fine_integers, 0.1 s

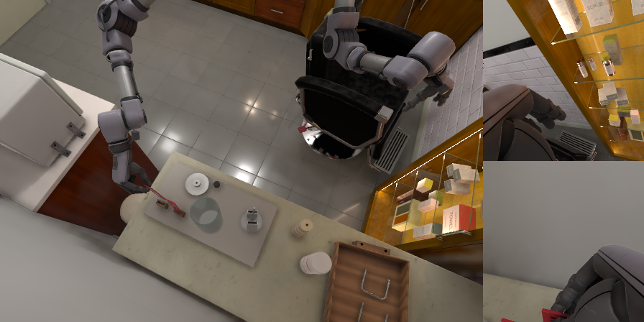R 475 -601 227, 43 43 -79, 73 -68 3, 0, tips 15 39 124, 21 54 126, 5 53 125, -12 42 56, -28 39 51. L 557 285 379, 11 -5 -99, -5 -100 5, 96, tips 15 12 123, 26 -105 124, 5 -106 125, -16 -106 122, -40 -102 103. Base. Camera 829 -397 1054, -37 13 -92, 33 94 0
47517,-60134,22736,-25373,-11111,-8835,0,1481,3862,12408,2098,5361,12555,500,5300,12530,-1167,4183,5616,-2759,3949,5145,55660,28503,37875,30862,-688,1774,9600,1502,1197,12309,2592,-10542,12444,500,-10618,12530,-1612,-10636,12167,-3972,-10202,10318,0,0,0

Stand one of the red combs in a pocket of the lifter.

48156,-56954,24244,-25126,-11623,-8970,0,1597,4896,12076,2098,4760,12344,500,4780,12290,-1155,4189,5600,-2737,3957,5129,55662,28509,37878,30862,-689,1774,9600,1500,1195,12310,2592,-10540,12445,500,-10616,12531,-1612,-10635,12167,-3972,-10201,10319,17,-10,-3
